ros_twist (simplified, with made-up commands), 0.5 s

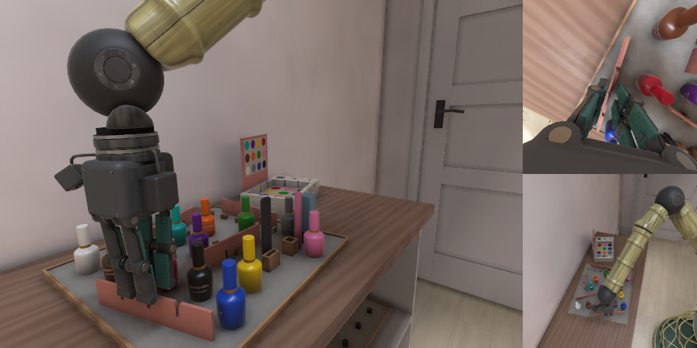R 697 -98 68, 0 0 -100, 6 -100 0, 18. Camera 433 110 256, 44 -87 -21, -90 -44 -3

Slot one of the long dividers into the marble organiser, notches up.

twist: {linear: {x: 0.001, y: -0.001, z: -0.038}, angular: {x: 0.00, y: 0.00, z: 0.00}}
gripper: {position: 0.018}
